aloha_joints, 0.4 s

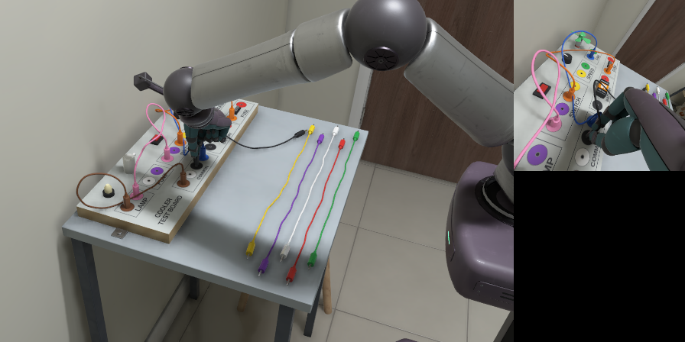R joints -26 57 -31 73 -15 56 114, 654 -38 888, 14 -2 -99, -8 -100 0, 0, tips 14 37 125, 16 52 126, 7 44 65, -10 41 58, -22 41 52. Torso joints 671. Base. Camera 288 787 1534, 22 -76 -61, -94 -32 7
[-0.449, 0.999, -0.540, 1.269, -0.259, 0.980, 1.981, 0.00, 0.014, 0.037, 0.125, 0.016, 0.052, 0.126, 0.007, 0.044, 0.065, -0.010, 0.041, 0.058, -0.022, 0.041, 0.052, 0.671, 0.000, 0.000, 0.000]

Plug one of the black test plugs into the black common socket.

[-0.445, 1.040, -0.533, 1.266, -0.250, 0.955, 1.997, 0.00, 0.016, 0.051, 0.120, 0.019, 0.038, 0.121, 0.007, 0.045, 0.063, -0.010, 0.042, 0.057, -0.022, 0.042, 0.050, 0.670, 0.000, 0.000, 0.000]
